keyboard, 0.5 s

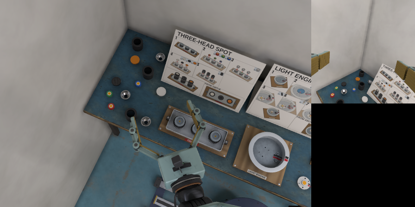R 23 923 293, -28 18 94, 96 -3 29, 176. Base. Camera 1412, 1 95 32, 100 -1 0

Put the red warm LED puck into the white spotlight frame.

B 19 0 0.0
